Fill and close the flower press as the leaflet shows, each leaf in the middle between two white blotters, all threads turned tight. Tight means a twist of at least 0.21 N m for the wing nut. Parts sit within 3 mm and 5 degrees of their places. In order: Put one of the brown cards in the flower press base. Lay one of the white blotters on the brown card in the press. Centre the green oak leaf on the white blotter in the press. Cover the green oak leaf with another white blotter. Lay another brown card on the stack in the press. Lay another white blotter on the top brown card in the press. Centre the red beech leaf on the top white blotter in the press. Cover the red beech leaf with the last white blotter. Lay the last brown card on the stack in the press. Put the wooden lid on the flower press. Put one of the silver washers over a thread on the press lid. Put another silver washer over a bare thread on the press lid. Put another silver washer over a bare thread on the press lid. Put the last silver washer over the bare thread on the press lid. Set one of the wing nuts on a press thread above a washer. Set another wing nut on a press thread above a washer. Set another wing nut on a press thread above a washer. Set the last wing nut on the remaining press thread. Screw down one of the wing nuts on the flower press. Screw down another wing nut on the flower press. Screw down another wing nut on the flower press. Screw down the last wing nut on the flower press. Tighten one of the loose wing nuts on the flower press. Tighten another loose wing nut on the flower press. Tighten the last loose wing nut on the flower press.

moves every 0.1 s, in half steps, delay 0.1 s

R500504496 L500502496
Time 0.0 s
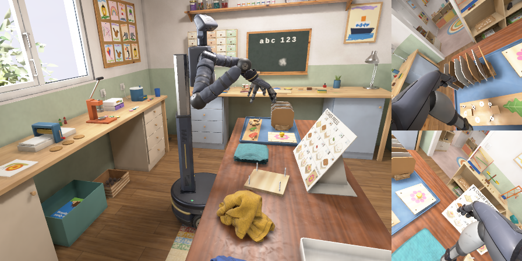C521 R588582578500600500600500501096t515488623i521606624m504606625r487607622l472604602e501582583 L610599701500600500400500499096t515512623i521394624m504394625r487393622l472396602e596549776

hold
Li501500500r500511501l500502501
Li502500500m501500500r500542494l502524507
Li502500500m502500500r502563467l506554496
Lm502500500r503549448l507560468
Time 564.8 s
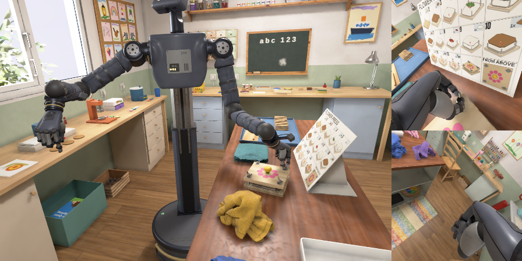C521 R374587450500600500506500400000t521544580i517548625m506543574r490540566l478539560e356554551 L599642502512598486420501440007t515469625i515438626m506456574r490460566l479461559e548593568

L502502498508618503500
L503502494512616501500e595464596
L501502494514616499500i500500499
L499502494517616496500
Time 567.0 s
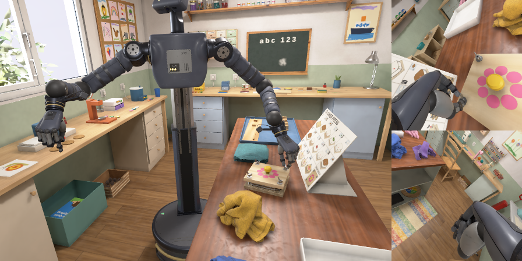C521 R375587451499600500506500400000t521544580i517548625m506543574r490540566l478539560e356554551 L598639501504600502461500592003t516465624i516440625m507456568r490459560l479460554e596568599

L492448481498488502500i500498501l500501504
L476466453493470507500t500501500r500500502e475534465
L461488426491450511500e438572434
L454500411491440511500m500500501e414584411
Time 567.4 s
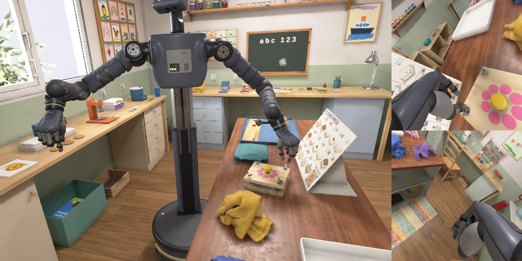C521 R375586451499600500506500400000t521544580i517548625m506543574r490540566l478539560e356554551 L595630494501600499446501584007t515469625i516437626m507457574r491460566l479461559e595569597

L452502411491440509500e409572403
L457506423491448509500e418550410
L466510438493458507500
L480518462496472504500
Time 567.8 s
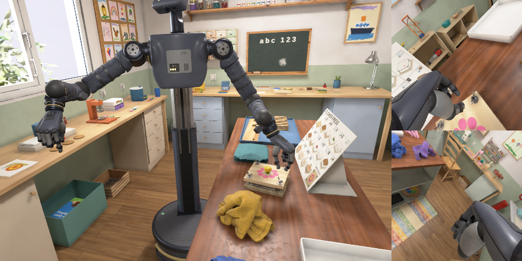C521 R374587450499600500506500400000t521544580i517548625m506543574r490540566l478539560e356554551 L585630477495599491417500556007t515469624i516437626m507457574r491460566l479461559e577584578

L492528481498486502500
L499524494
hold
hold
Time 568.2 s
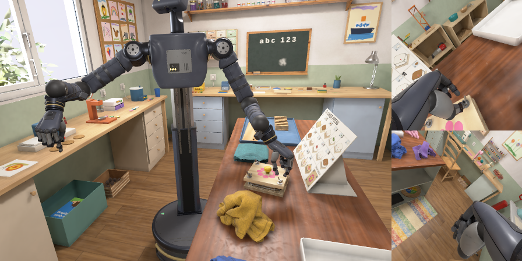C521 R375587451499600500506500400000t521544580i517548625m506543574r490540566l478539560e356554551 L583634473494599490412500547007t515469624i516437626m507457574r491460566l479461559e570587571

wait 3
L502502502
hold
L502504500
hold
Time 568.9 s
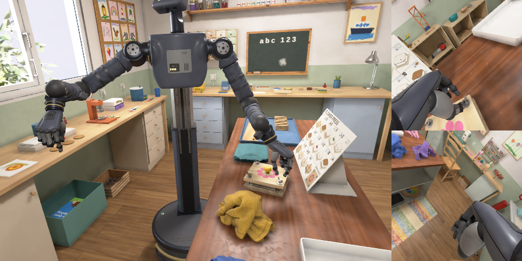C521 R375587451499600500506500400000t521544580i517548625m506543574r490540566l478539560e356554551 L583634473494599490412500548007t515469624i516437626m507457574r491460566l479461559e570587571

hold
L500516498
L500530498500502500500
L500536498
L500532498500510500500
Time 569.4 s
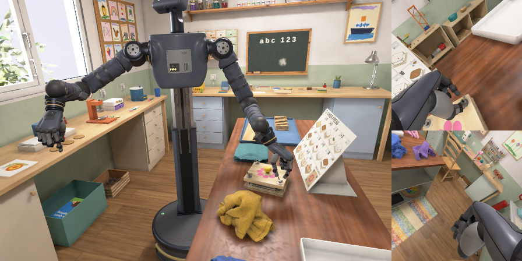C521 R375587451499600500506500400000t521544580i517548625m506543574r490540566l478539560e356554551 L583637473494599490412500548007t515469624i516437626m507457574r491460566l479461559e569587571

L500520498504546496500
L502508498511586489500
L500502498512606485500e597442514
L496502498510610483500i500501499
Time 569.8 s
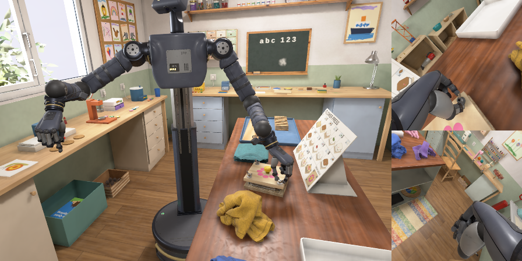C521 R374587450500600500506500400000t521544580i517548625m506543574r490540566l478539560e356554551 L583641473496600495432501574007t515469624i515437626m507457574r491460566l479461559e576584573

L496502498506608482500
L496502500504604484500t499500500
L498502502499594486500i500501500
L500500502497584490500
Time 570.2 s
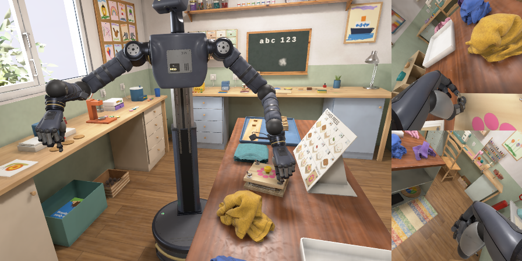C521 R375587451499600500506500400000t521544580i517548625m506543574r490540566l478539560e356554551 L582641472508600500504500600008t516469625i515437625m507457575r491460566l479461559e594570572

L500500502497574492500t498499499i500502500
L502502502497566494500
L504502502496564496500i500501500
L504500500496566498500t497498500
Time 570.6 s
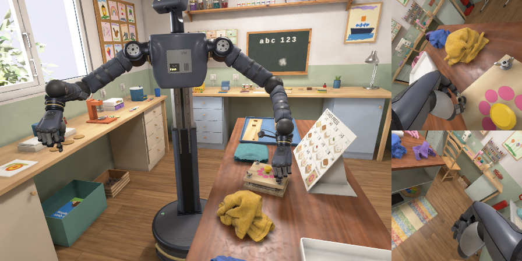C521 R375587451499600500506500400000t521544580i517548625m506543574r490540566l478539560e356554551 L582641473514599492556499583007t516469624i515438625m507457575r491460566l479461559e599561567

L500500500496556500500t497499500
L498500498498530502500
L500500498500498502500t497501500i500499500
L500502498502464502500i500498500
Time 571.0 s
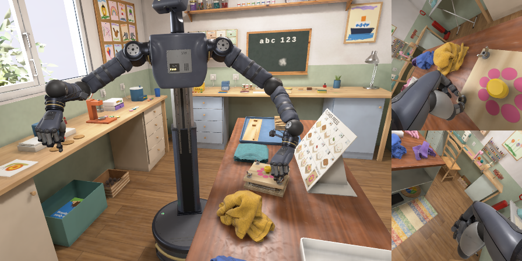C521 R375587451499600500506500400000t521544580i517548625m506543574r490540566l478539560e356554551 L582641473511598485582500558007t516469624i515438625m507457575r491460566l479461559e598562563

L500502498504442502500t497501500
L500496498504436504500e512492521
L498490496503436506500t501501500e499512528
L500488496503430508500e487532531
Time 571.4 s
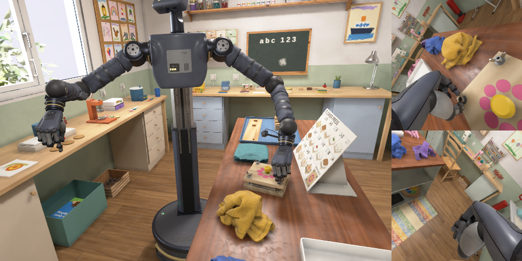C521 R375586451499600500506500400000t521544580i517548625m506543574r490540566l478539560e356553551 L582640473513599491557500582009t513470624i515436625m507457575r491460566l479461559e600560567

L502490498503424510500t502500500e477540530
L504486498503412514500e463550527
L506484499500400516500t501498500i500501500e450558521
L506490499496390518500t501495499i501505499m500500499r500500499
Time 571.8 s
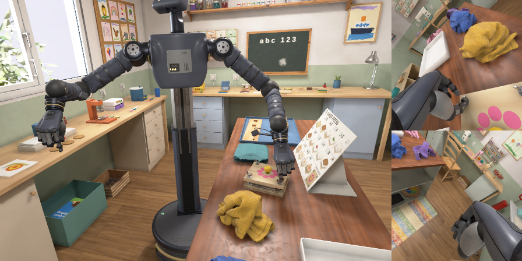C521 R375586451499600500506500400000t521544580i517548625m506543574r490540566l478539560e356554551 L582637472507600499505500600009t515471624i515436625m507457575r491460566l479461559e595569573

L506498501492386517500t500499500i500501500m499500500r499500500
L506504505488382517500
L504506504487382513500
L500506504487382509500e398542454
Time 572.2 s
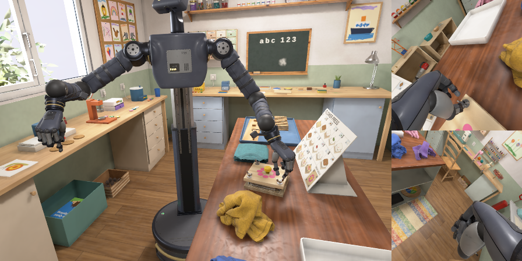C521 R375587451499600500506500400000t521544580i517548625m506543574r490540566l478539560e356554551 L583635473494599492423501563006t515469624i516438625m506457574r490460566l479461559e572586572

L498506504489382505500
L496504502492380501500
L494506501496380500500
L492504499502380500500e429462379
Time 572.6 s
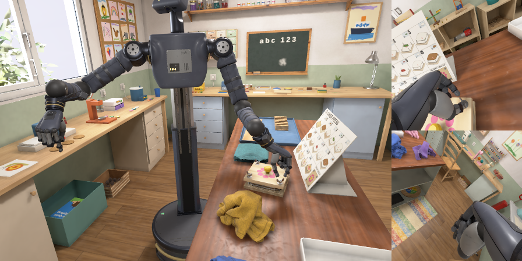C521 R375586451499600500506500400000t521544580i517548625m506543574r490540566l478539560e356553551 L583635473501598481400499492007t515469624i516438625m506457574r490460566l479461559e557589562

L494506497506384503500
L494520497506422501500
L494540499
L500536502500530500500
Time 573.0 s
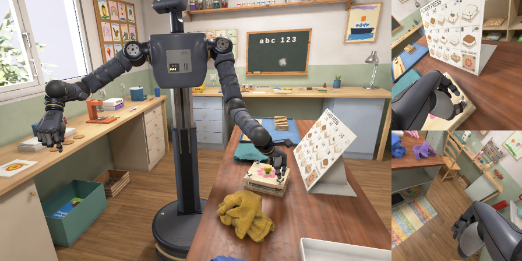C521 R374587450499600500506500400000t521544580i517548625m506543574r490540566l478539560e356554551 L583637473513598488433500426007t515469624i516438625m506457574r490460566l479461559e545580538

L504516502498580500500
L504504504498608500500e556558622
L504502500500616500500i500501500
L504504496506620501500e592512603
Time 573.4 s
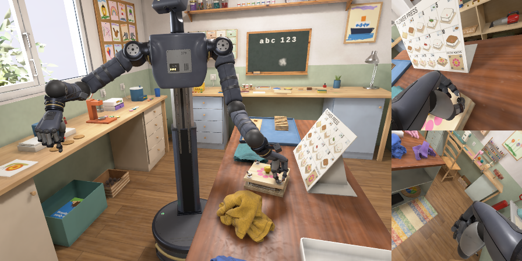C521 R374587451500600500506500400000t521544580i517548625m506543574r490540566l478539560e356554551 L583641473507598483407500463008t515469625i515437626m506457575r490460566l479461559e550587552

L503504494510620501500t499499500
L503502494514618497500
L501502494515618491500e606456543
L498502496513618487500i500502499
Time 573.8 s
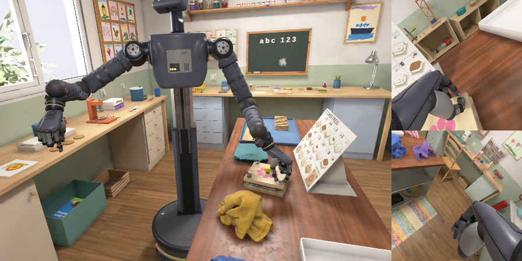C521 R375586451500600500506500400000t521544580i517548625m506543574r490540566l478539560e356554551 L583641473495599490412500547008t516469625i515437626m506457575r490460566l479461559e570587570

L496502496512616485500t499498499
L496502496508612485500
L498502498504606484500t499499500
L498502500501596486500
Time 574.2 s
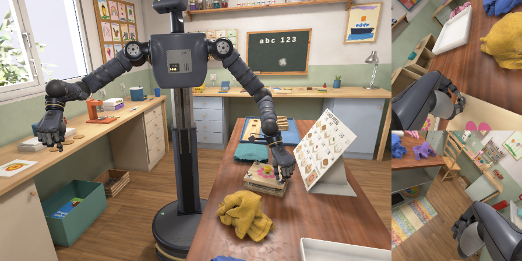C521 R375586451499600500506500400000t521544580i517548625m506543574r490540566l478539560e356554551 L582641472504600501477500597006t515468624i515437625m506456575r490460566l479461559e589574573

L500502502499584488500t500501500
L502502502497574492500
L504502502497566494500
L504502502496564496500
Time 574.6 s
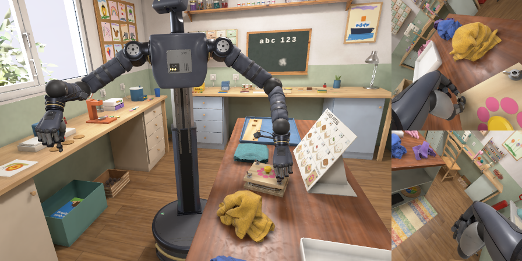C521 R375587451499600500506500400000t521544580i517548625m506543574r490540566l478539560e356554551 L582641473513599495540500592007t515469624i515438625m506456575r490460566l479461559e599562568

L504502502496564496500i500501500
L502502500496564498500t500496499i501504499m500500499
L500500500496546500500t500493498i501507498m501500497r500500497l501499498
L500500498i501506498
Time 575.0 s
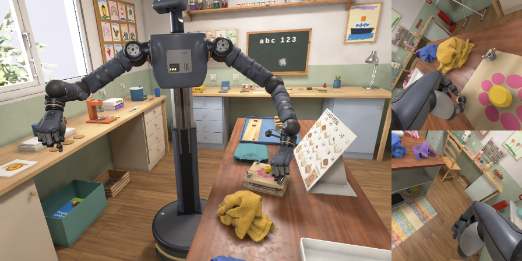C521 R375587451499600500506500400000t521544580i517548625m506543574r490540566l478539560e356554551 L582641473512598487577499564007t516469624i515438625m506456574r490460566l479461559e599561564

Lm500500497r500500497l501500497
Lm500500497r500500497l500500498
Lt499495499m500500497l500500498
Lm500500497r500500497l500499498
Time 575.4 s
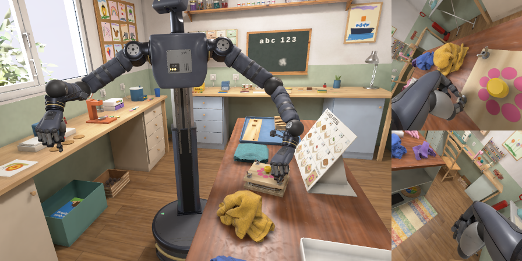C521 R375587451499600500506500400000t521544580i517548625m506543574r490540566l478539560e356554551 L582641473511598485582500557003t516466623i516441624m506456570r490460562l479461556e598561563

L500502498502490500500t499497499i500502499m500500499r500500499l501500499
L500502498502466502500t500499500i500501500m500500501r500500501l500500501
L500502498504444502500t500501500i500499500m500500502
L498498498504438504500e514488519
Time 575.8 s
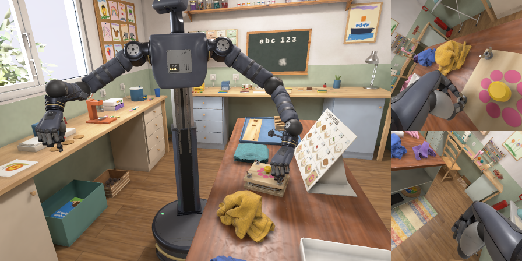C521 R375587450499600500506500400000t521544580i517548625m506543574r490540566l478539560e356554551 L582641473512599488571500570003t516466624i516442624m507456569r490460561l478460555e600560565

L498494498503438506500e504504522
L500492498503436506500t500501500i500498501m500500501r500500501l501500501
L502490496503432508500t499502500i499497501m500500502r500500502l501501502
L504486496501424512500t499503501i499497501r500500502l501501503
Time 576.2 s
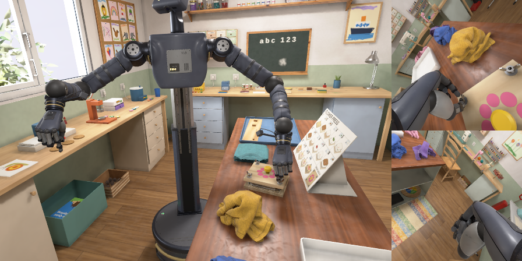C521 R375587451499600500506500400000t521544580i517548625m506543574r490540566l478539560e356554551 L582639473512599495538500592004t516467624i516440624m507456570r490460562l478460556e600561568

L506486499501412514500t499501501m500500503r500500503l500500503
L506488499498400516500t499498500i500502500
L506494501494390518500t500492498i501507498m500500499r500499499l500499499
L506500503490384517500t499500500i500500501m499500501r500500501l501500500
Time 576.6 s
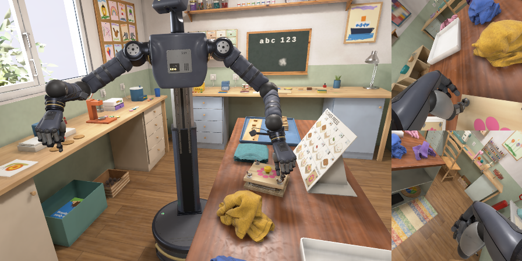C521 R375587451499600500506500400000t521544580i517548625m506543574r490540566l478539560e356554551 L582636472502600500477500597007t515469624i515438625m507456573r490460565l478461559e593571573

L504504504488382515500t500502501i500497501
L502506504487382511500t500504501l500501501
L500504504487382507500
L498504502490382503500e403524428
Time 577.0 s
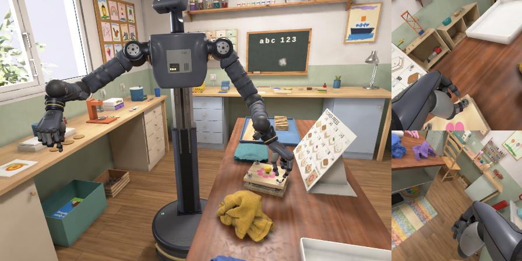C521 R375586451499600500506500400000t521544580i517548625m506543574r490540566l478539560e356554551 L583635473494599488411500546006t515468624i516438626m506456574r490460566l479461559e574585571

L496506502494382499500
L494506499498382498500
L492504497502384500500
L492516497504414500500
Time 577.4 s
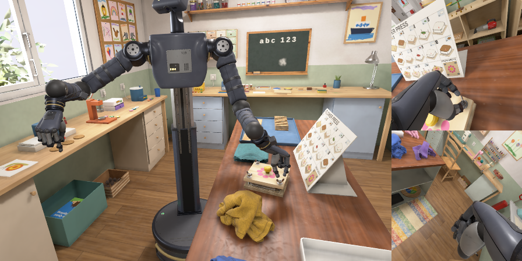C521 R375587451499600500506500400000t521544580i517548625m506543574r490540566l478539560e356554551 L583635473507598481408499462007t515469624i516438626m506456574r490460566l478461560e554587553

L494538497504460500500
L502540502502518500500
L506520503500574500500e538542582
L506506503500608500500e567546617
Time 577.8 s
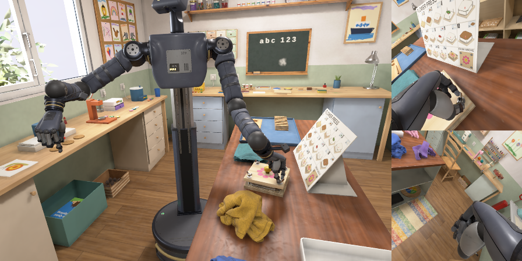C521 R374587450499600500506500400000t521544580i517548625m506543574r490540566l478539560e356554551 L582641473512598486424500435007t515469624i516437626m506456574r490460566l478461560e548582542

L502502500502618502500
L502502496506618503500i499501500
L503504494510618499500e599482576
L501502494515618495500i500502499
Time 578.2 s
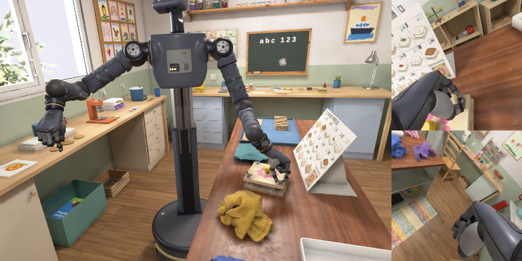C521 R375586451500600500506500400000t521544580i517548625m506543574r490540566l478539560e356554551 L583641473498599484401500511008t516469625i515437626m506456574r490460566l478461560e563588564

L499502494515618491500t499499500
L498502496513618487500t498499500e599438520
L496502496510616485500
L496502498508610483500
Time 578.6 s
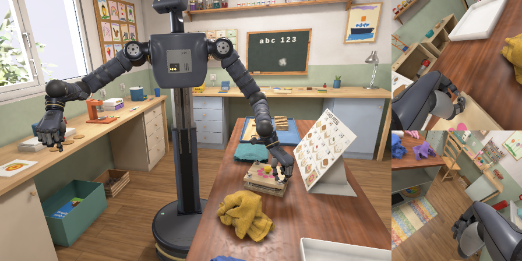C521 R375586451499600500506500400000t521544580i517548625m506543574r490540566l478539560e356554551 L582641473498600498444500583007t515469625i515437625m506456575r490460566l478461560e584579573

L496502500504604484500i500502500
L498502500499596486500
L500502500497584490500t501500500
L502502500497572492500e531446471
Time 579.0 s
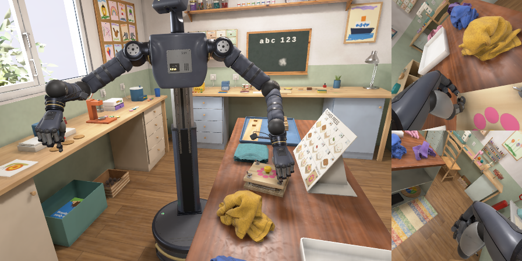C521 R375587451499600500506500400000t521544580i517548625m506543574r490540566l478539560e356554551 L582641473511599499518500598007t514469625i515438626m506456575r490460566l478461560e597565569

L504500500497562494500
L504500502496560496500
L504502502496562498500
L502502500496560500500i500502499
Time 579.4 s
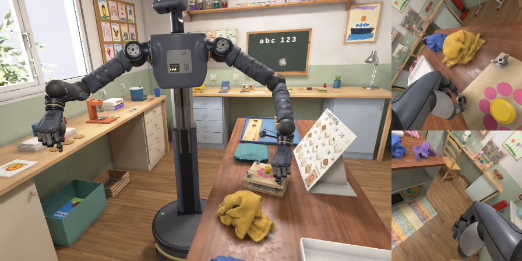C521 R375587451499600500506500400000t521544580i517548625m506543574r490540566l478539560e356554551 L582641473514599490562499579007t516469625i515437626m506456574r490460566l478461560e601557564

L500500498496540500500
L500500498498514500500t499501499i500500499
L502502498502480500500t498501499
L502502498504452502500t497501499i499498500
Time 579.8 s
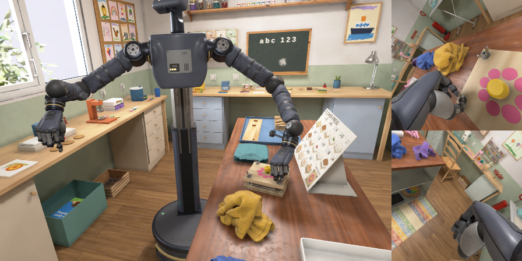C521 R375587450499600500506500400000t521544580i517548625m506543574r490540566l478539560e356554551 L582641473511598485582500558007t516470625i515438625m506456574r490460566l478461560e599560562

L502500498504442502500
L500496498504444504500t500501500i500498501
L498492496501444506500t501500501
L500492498501444506500e498512520
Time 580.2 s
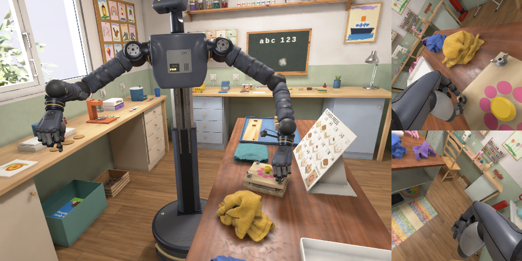C521 R375587451499600500506500400000t521544580i517548625m506543574r490540566l478539560e356554551 L582640473513599492555499584009t514471624i515437625m506456575r490460566l478461560e602556565

L500490498503438508500e485534529
L502488498503426512500t500499500i499501500
L506488497501412514500t501496499i500504499m500500499r500500499
L508488499498400516500t500498500i500501500m501500500r500499500
